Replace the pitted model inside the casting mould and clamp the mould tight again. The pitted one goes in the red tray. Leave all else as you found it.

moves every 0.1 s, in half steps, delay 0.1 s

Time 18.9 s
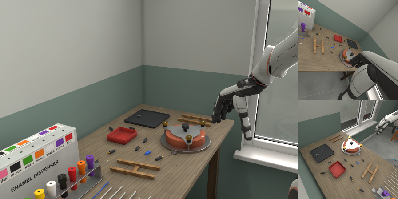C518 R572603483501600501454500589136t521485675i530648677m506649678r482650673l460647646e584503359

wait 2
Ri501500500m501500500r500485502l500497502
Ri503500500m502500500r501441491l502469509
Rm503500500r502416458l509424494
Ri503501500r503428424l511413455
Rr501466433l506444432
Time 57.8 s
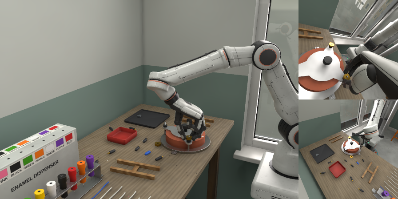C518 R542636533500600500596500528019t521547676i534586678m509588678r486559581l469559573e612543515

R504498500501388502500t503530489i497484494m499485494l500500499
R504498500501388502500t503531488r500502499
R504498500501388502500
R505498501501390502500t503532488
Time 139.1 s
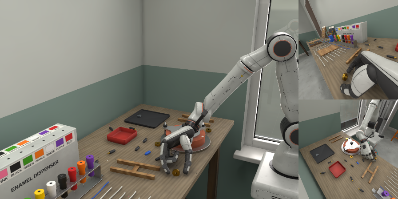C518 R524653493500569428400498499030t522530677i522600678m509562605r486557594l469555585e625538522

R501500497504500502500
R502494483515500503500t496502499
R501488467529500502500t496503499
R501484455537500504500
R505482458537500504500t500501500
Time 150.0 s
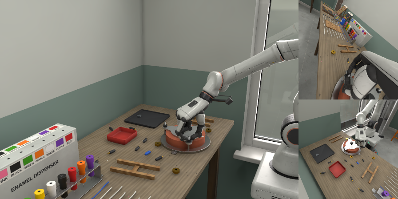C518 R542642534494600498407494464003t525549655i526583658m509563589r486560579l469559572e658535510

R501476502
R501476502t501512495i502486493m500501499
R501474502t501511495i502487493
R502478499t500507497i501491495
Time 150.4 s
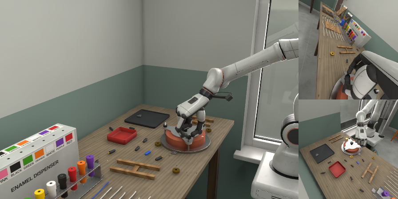C518 R542638534494600498407494464003t525549655i526583658m509564589r486561579l469559572e660535509

R503482501t500506497i501492496
R500484500500498500500
R497488490500494500500
R494494478499486498500
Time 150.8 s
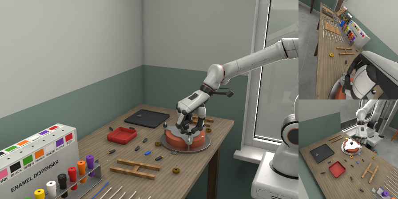C518 R542633533494600498407493463004t525548655i525583658m509564588r486561579l469559572e661535509

R490514464499478498500
R489534453498472501500
R489554449498470501500t500508496i502491495
R487566450498470501500t500509496i502490495
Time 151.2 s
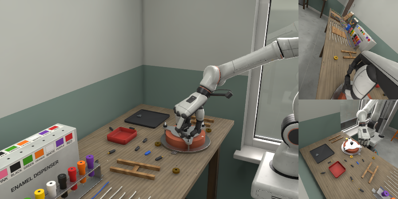C518 R540638525495600497415494448004t525548655i525583658m509564588r486561579l469559572e654534512

R489572462498476501500t500511495i502489494
R494570474498484501500t500512495i502487493
R499556487t501513494i503486492
R501540495499498503500t501514494
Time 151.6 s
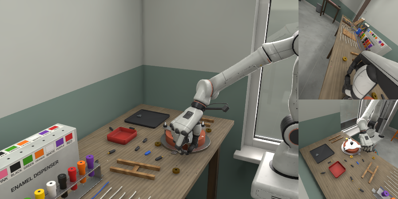C518 R538653517496600496424495435004t525548655i525583658m509564588r486561579l469559572e643534517

R503520501
Rt500512494i502487493
Rt500510495i502489494
R501500502t500512495i502487493
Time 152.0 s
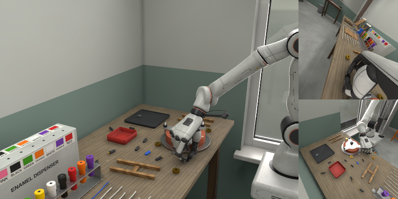C518 R538657517495600496425494435004t525549655i526583658m509564588r486561579l469559572e642535517

Rt500509496i502490495
Rt500503499i500496499
Rt500499500i500501500
Rt500498500
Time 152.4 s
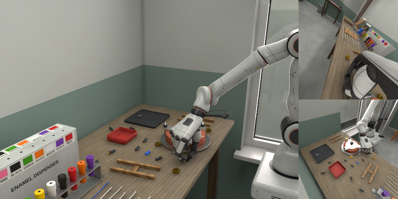C518 R538657517495600496424494435004t525549655i525583658m509564588r486561579l469559572e642535517

Rt500497500i500503500
hold
Rt500499500i500503500m500499503r500499502l500499502
Rt500501500i500502499m500498509r500498506l501498505
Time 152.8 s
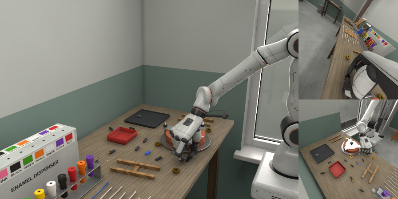C518 R538657517495600496424494435008t525546655i525585658m509564588r486561579l469559572e641535517

Ri500501499m500497510r500498505l502496506
Rm500498511r500498509l501498507
Rm500500508r500500506
Ri500499500m500501506r500500505l500500504
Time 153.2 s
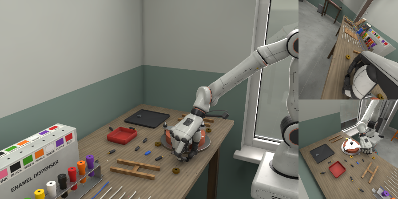C518 R538657517495600496424494435006t525547655i525587657m509561601r486558588l469556579e641535517

Rr500500503
Rr500499504l501500502
Rr500499502l501500502
R501494502t499498500i499503500r500499502l501500502
